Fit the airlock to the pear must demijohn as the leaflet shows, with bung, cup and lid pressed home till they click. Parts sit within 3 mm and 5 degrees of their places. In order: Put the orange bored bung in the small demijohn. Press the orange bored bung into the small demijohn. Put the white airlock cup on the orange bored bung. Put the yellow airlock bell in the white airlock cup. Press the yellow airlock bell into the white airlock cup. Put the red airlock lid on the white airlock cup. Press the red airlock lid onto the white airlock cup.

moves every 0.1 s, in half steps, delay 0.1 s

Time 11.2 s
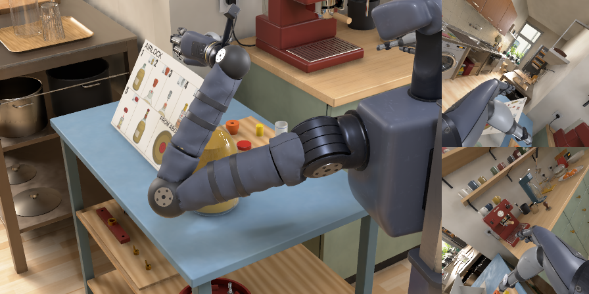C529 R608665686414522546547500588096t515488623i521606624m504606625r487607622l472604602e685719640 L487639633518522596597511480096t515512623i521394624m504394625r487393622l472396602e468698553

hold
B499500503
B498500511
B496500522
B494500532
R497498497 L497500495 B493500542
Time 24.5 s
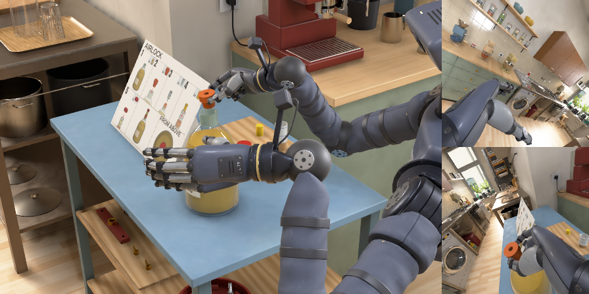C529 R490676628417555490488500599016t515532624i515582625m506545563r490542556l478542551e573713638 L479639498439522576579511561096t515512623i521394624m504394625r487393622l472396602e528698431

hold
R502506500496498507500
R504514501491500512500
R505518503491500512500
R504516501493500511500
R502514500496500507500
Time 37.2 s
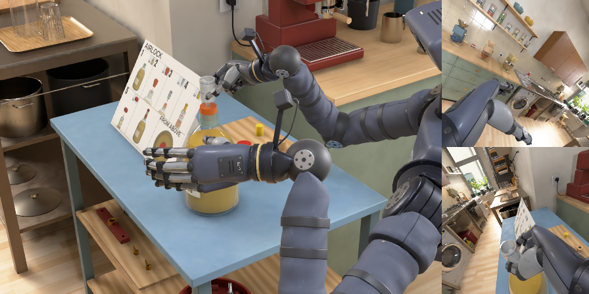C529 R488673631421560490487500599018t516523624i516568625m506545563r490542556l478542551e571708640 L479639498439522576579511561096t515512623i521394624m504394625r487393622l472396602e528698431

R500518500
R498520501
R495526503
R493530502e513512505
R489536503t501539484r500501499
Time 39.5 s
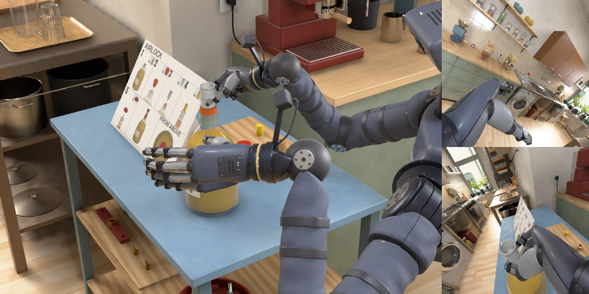C529 R488678631421560490487500599020t518521624i516568625m506545563r490543556l478542550e573711640 L479639498439522576579511561096t515512623i521394624m504394625r487393622l472396602e528698431

R504500501t500498500i500503500
R510498502t499493499i500508500m500499503r500499502l500499501
R532492504t498494500i500507500m500500506r500498506l501498505
R555490511t498497500m500500506r500499504l500499504
R561508535500502500500m500500506r500497504l501498504e548516530
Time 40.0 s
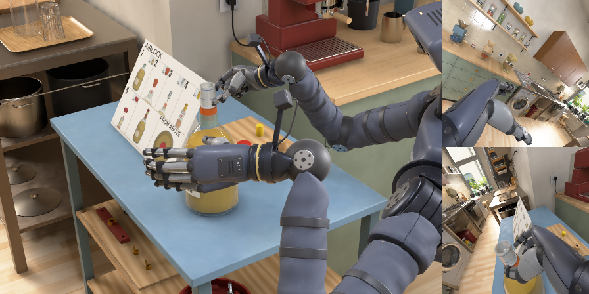C529 R493677632421560490487500599032t516514624i515577625m506544567r490541559l478540553e574711641 L479639498439522576579510561096t515512623i521394624m504394625r487393622l472396602e528698431

R560534560500506500500t499502500m500499505r500499505l500499504e575528539
R552550574500508500500m500499504l501499504
R547556579500508500500m500500503
R542558582500508502500r500500502
R538560581500510502500r500500501l500500501e597528517
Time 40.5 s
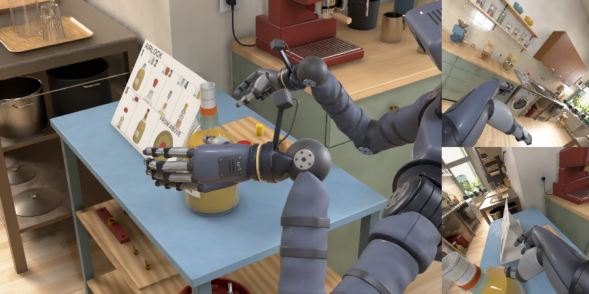C529 R508688650420560495493499600031t515515624i515578625m506544574r490540565l479539559e594719650 L479639498439522576579511561096t515512623i521394624m504394625r487393622l472396602e528699431

R538562581500512500500e592520512
R537562583500512500500e587518505
R536562583500514502500e580514501
R534562580501514502500
R534560580501512502500
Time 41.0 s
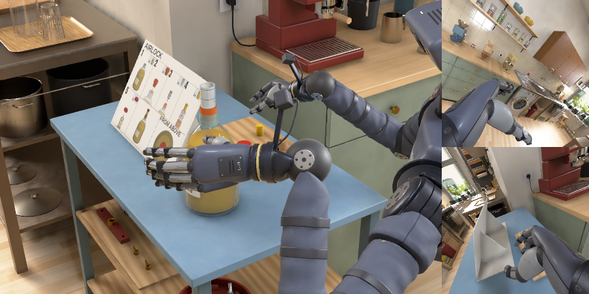C529 R517703671419559502503500600031t515515624i515578625m506544574r490540566l479539559e619725652 L480639498439522576579511561096t515512623i521394624m504394625r487393622l472396602e528699431

R534560582500512502500
R533562584500514500500e549504493
R533562584500512500500e543502494
R533560584500510502500e535502492
R532560582500510502500e526502494
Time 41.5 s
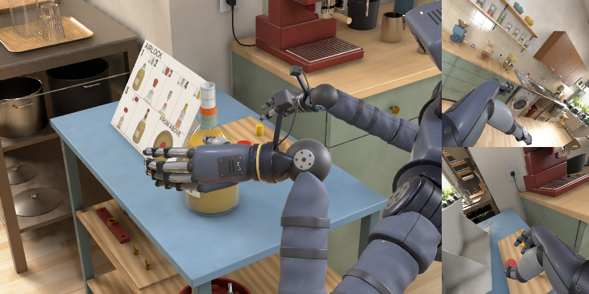C529 R527722697419558512515500599031t515515624i515578625m506544574r490540566l479539559e634727651 L479639498439522576579511561096t515512623i521394624m504394625r487393622l472396602e528698431

R529556577502510500500e517502496
R526548570502508500500
R521536557500506500500
R515526539
R507512520500502500500
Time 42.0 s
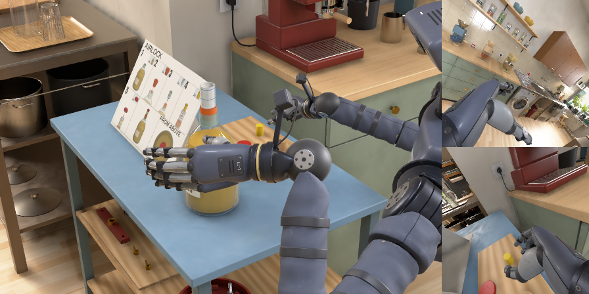C529 R534735716420557517521500598031t515515624i515578625m506544574r490540566l479539559e639727650 L479639498439522576579511561096t515512623i521394624m504394625r487393622l472396602e528698431

hold
hold
hold
hold
R483514502t500504500i500496500
R468526507t500505500
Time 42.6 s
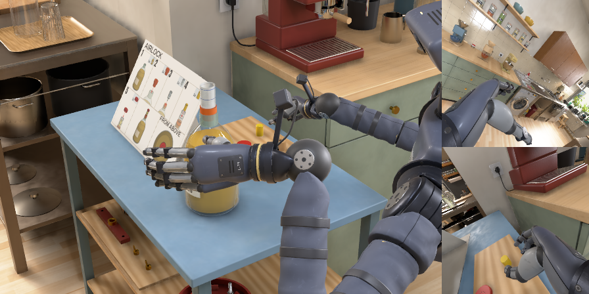C529 R535736718420557518522500598031t515515624i515578625m506544574r490540566l479539559e639727650 L479639498439522576579511561096t515512623i521394624m504394625r487393622l472396602e528698431

R463530508i500496500
R467528508t500504500i500496500
R476522506t500504500i500496500
R483516504i500496500
R489510502t500504500i500496500
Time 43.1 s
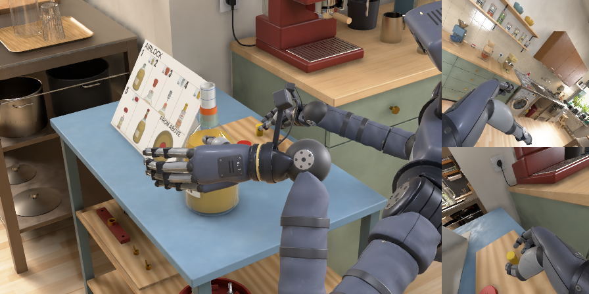C529 R526743720420557518522500598022t515521624i516572625m506544574r490540566l479539559e629730648 L479639498439522576579511561096t515512623i521394624m504394625r487393622l472396602e528698431

R494504501t499504500i499496500
Ri499496500
R500500500t500504500i500496500
Rt500504500i500495500e503496505
Rt500504500i500495500
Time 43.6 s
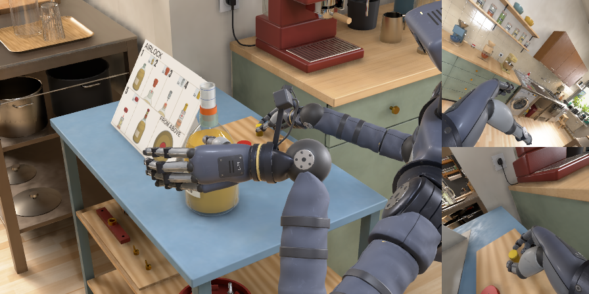C529 R524744720420557518522500598014t515526624i515566625m506544574r490540566l479539559e627730648 L479639498439522576579511561096t515512623i521394624m504394625r487393622l472396602e528698431

Rt500504500i500495500
Rt500501499i500498499
R500498500t501506498i501494498m500500499r500501499l500501499
R500492500t501510497i502490497m500500497r500500497l501500497
R499474498
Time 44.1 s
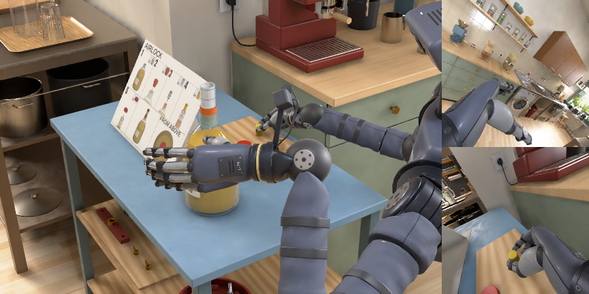C529 R524744720420557518522500598010t515528624i515563625m506544574r490540566l479539559e627730648 L479639498439522576579511561096t515512623i521394624m504394625r487393622l472396602e528698431

R498456491t501510498m500500497r500500497l501501497
R493438478500498500500m500500497r500500497l501501497
R486426464500496500500i501490497m500500497e500482516
R481418452500494500500m500500497r500500497l500500498
R478414445500492500500t501510497m500500497r500501497l500500498
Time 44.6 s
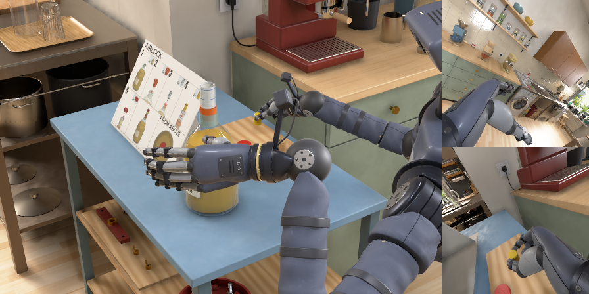C529 R523731715419557517521500598008t515530624i516562625m507544569r490540561l479540555e627727651 L479639498439522576579511561096t515512623i521394624m504394625r487393622l472396602e528698431

R477416441500492500500m500500497l500500498
R477416441500492500500m500500497r500501498l500501498e475480517
R476418439500490500500
R476420439500490500500m500500497r500501498
R476422437498490500500
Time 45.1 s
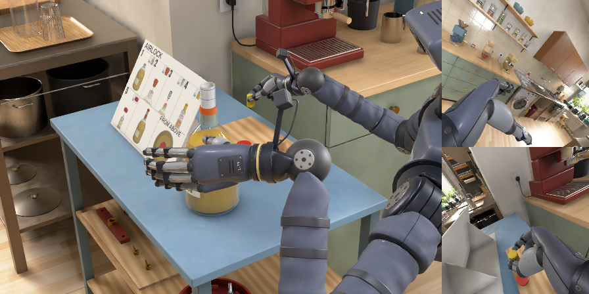C529 R517707699418557511513499599008t515530624i515562625m507544565r490541558l479541552e621722655 L479639498439522576579511561096t515512623i521394624m504394625r487393622l472396602e528698431

R474422436498490500500
R473424434500488500500m500501499r499501499l500501499e446472512
R473424432500490500500e442468509
R472426429500490500500
R470428429500490500500
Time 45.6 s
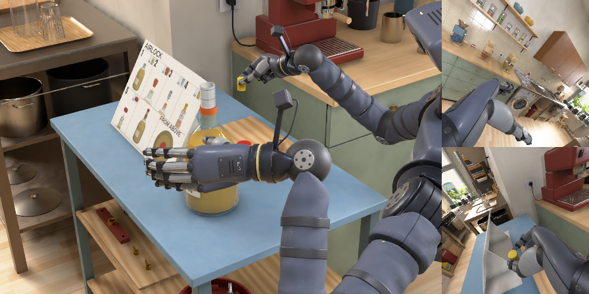C529 R510686680418557503504500600009t515530624i515562625m507545562r490542556l478542551e606715658 L479639498439522576579511561096t515512623i521394624m504394625r487393622l472396602e528698431

R470432429500490500500
R468434426500490500500
R467438422500490500500
R466442420500490500500e430456481
R464450417500490500500e432456475
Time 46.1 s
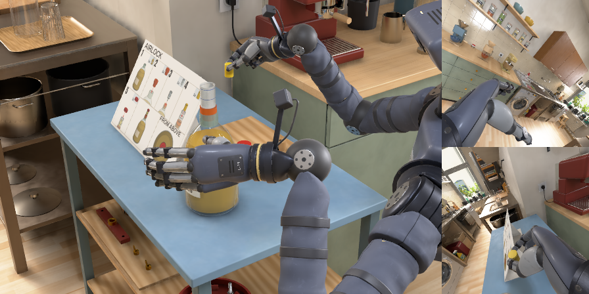C529 R501667659418557496495500600009t515530624i515562625m507545562r490542556l478542551e585706654 L479639498438522576579511561096t515512623i521394624m504394625r487393622l472396602e528698431

R463458415500492500500e434462467
R463472417500494500500e441472463
R466484426500496502500e453480464
R473496442500496502500
R481504460
